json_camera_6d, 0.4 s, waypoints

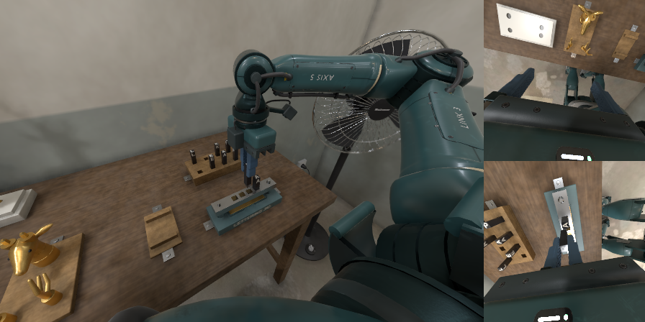R 15 19 403, -1 79 61, 52 53 -67, 13. L -384 78 72, 0 79 62, 86 -32 41, 110. Base. Head -31 38. Camera 1197, 0 -79 -62
{"right": {"position": [0.015, 0.019, 0.403], "rotation": [0.855, -0.311, 0.415, 0.519, 0.527, -0.673], "gripper": 0.013}, "left": {"position": [-0.384, 0.078, 0.072], "rotation": [-0.515, -0.527, 0.676, 0.857, -0.319, 0.405], "gripper": 0.110}, "base": [0.000, 0.000, 0.000], "head": [-0.540, 0.663]}

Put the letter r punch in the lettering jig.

{"right": {"position": [0.020, 0.027, 0.402], "rotation": [0.859, -0.307, 0.410, 0.512, 0.532, -0.674], "gripper": 0.000}, "left": {"position": [-0.384, 0.078, 0.072], "rotation": [-0.515, -0.527, 0.676, 0.857, -0.318, 0.405], "gripper": 0.110}, "base": [0.000, 0.000, 0.000], "head": [-0.540, 0.663]}
